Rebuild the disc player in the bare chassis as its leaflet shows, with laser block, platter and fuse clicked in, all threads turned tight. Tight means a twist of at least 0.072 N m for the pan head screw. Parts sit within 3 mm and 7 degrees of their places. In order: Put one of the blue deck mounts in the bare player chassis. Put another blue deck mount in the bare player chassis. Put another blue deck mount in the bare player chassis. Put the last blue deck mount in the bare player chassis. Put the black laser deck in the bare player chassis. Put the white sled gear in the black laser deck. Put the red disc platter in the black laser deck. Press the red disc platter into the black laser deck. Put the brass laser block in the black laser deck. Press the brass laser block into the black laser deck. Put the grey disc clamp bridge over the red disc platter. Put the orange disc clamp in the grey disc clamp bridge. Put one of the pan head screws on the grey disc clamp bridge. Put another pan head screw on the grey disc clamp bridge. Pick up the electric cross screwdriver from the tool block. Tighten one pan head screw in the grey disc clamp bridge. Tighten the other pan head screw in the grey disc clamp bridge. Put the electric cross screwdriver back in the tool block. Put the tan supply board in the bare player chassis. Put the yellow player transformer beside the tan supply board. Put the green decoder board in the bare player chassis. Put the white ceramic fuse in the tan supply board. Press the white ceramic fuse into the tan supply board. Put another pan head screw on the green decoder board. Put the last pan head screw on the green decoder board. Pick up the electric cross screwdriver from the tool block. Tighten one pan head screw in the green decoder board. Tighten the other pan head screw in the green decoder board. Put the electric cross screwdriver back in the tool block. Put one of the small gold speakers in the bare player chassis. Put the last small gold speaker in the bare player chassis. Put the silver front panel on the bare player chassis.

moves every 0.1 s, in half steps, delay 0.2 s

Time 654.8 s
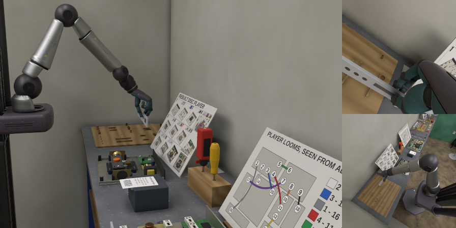C512 R464599703499600501597501523001t515537624i524553626m506554625r490542556l478542551e384481673

R443526333501502498500e490486426
R445526334t501514495i497491496r500501500e492490420
R445522334e493494410
R445520334e488498404
R445516334e486500405
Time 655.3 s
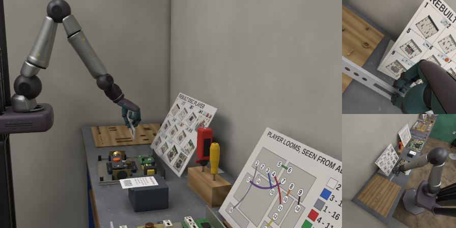C512 R452605666500600502598499522001t515537624i523553626m506554625r490543556l478542551e382478657

R445514334e483504413
R446510332
R446508332
R445504334
R446506338
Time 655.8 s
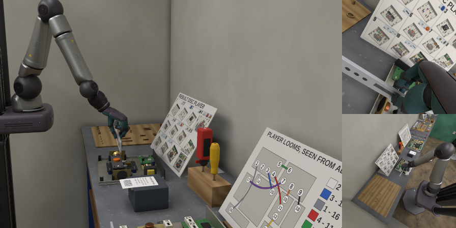C512 R441608632500600502598499522001t514537624i523553626m506554625r490543556l478542551e378478640

R450516359
R459528384
R473540427
R485544460
R492534485
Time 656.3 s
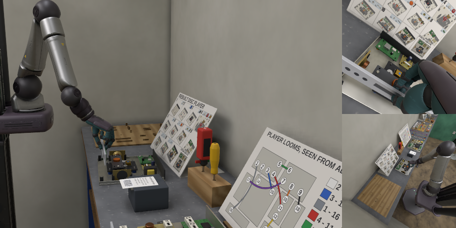C512 R433612608500600503598500522001t514537624i523553626m506554625r490543556l478542551e380483629

hold
R498506499
hold
hold
hold
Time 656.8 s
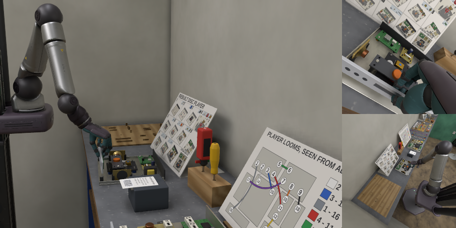C512 R433616607500600502598500522001t514537624i523553626m506554625r490543556l478542551e383485625

hold
hold
R499500504
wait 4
R496502501495504494500
R493508502490506491500
R493512502
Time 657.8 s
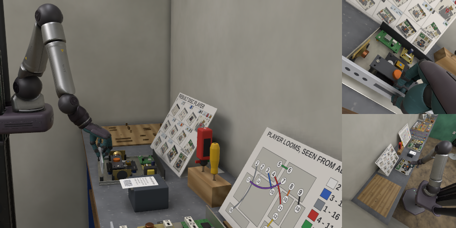C512 R433616607500600502598500522001t514537624i523553626m506554625r490543556l478542551e383485625

R494514500
R496512499
R498512499
R499508502
R498504506
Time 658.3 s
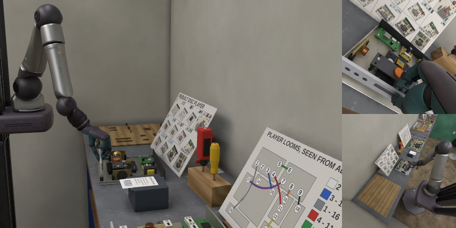C512 R432619607504600498598497519001t514537624i523553626m506554625r490543556l478542551e383486623

R498500508
hold
R496498505
hold
hold
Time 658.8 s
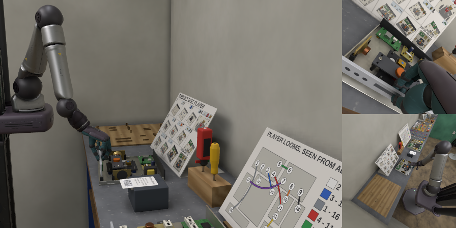C512 R432620608504600498598497519001t514537624i523553626m506554625r490543556l478542551e384487623

hold
R499502502
R499504502502500501500
R500508500504500501500
R498508499506500502500
R498512499
R498516499
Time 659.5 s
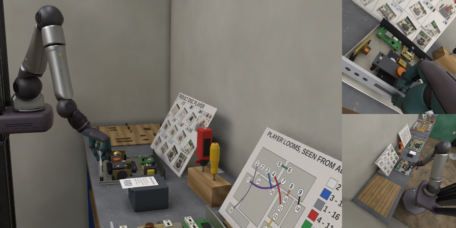C512 R432620608503600499598497519001t514537624i523553626m506554625r490543556l478542551e384487622

R498524499
R497526501e512520476
R497522501
hold
hold
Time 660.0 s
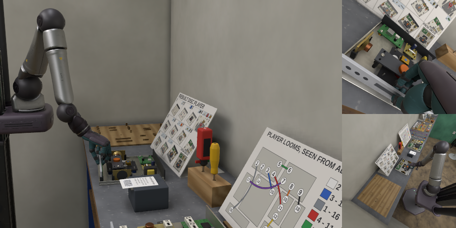C512 R432625607503600501598497519001t514537624i523553626m506554625r490543556l478542551e387491619

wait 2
Rt501507498i500496499m500497499
Rt499500500i500499500m500499500
Rt500498500i500502500m500502500
Rt500496500i500504500m500504500
Rt500490500i499512500m500512500r500499502l500499501
Rt501488500i500513499m500514500r500500504l501498505
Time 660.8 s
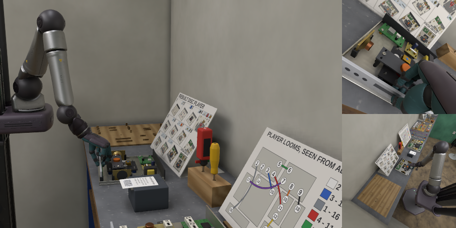C512 R432625607503600500598497519008t514534624i523557626m506557625r490543556l478542551e387491618

Rt501492500i500511499m500510500r500499504l500499503
Ri501505500r500497504l501499505
Rr500497504l501499504
hold
Rm501501500r500500502l500500502
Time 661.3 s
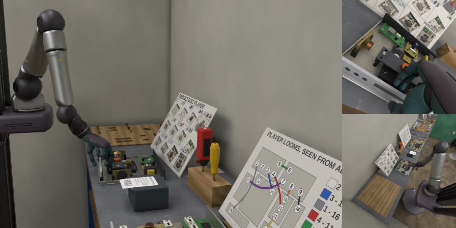C512 R432625607503600500598497519030t515524624i524569626m506569625r490540562l479540557e387491618

Rr500500502l500500501
R499490502
R499474502r500501502
R499454502r500501501
R497438501
R498418499
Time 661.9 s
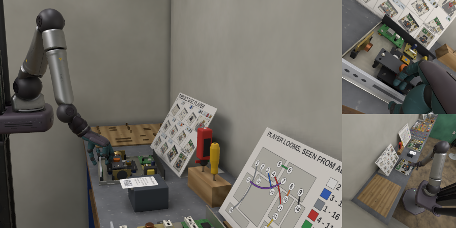C512 R432621607503600500598497519031t515524624i524569626m507569625r490540566l479539559e385489620

R496394499
R485386495
R465398491
R449426488
R446458485
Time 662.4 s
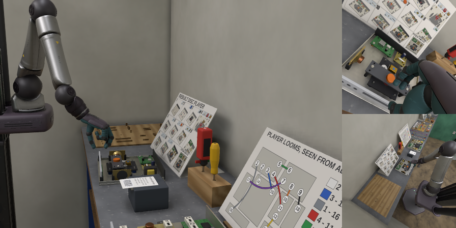C512 R430603607503600500598497519031t515524624i524569626m507570625r490540566l479539559e373478633

R455482488
hold
hold
R496500499
hold
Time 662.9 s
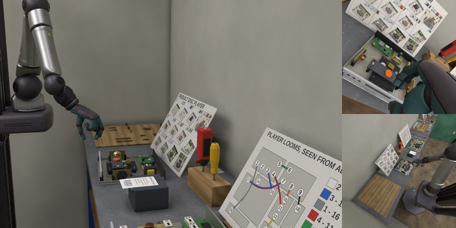C512 R423598605503600500598497519031t515524624i524569626m507570625r490540566l479539559e367475637

hold
hold
hold
hold
hold
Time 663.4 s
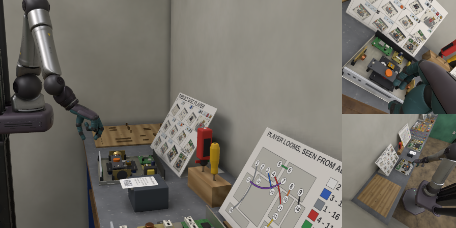C512 R422598605503600501598497519031t515524624i524569626m507570625r490540566l479539559e367475637

hold
hold
hold
hold
hold
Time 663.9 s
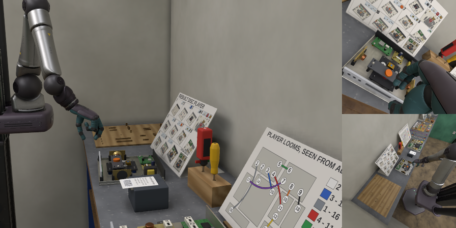C512 R423598605503600500598497519031t515524624i524569626m507570625r490540566l479539559e367475637

done
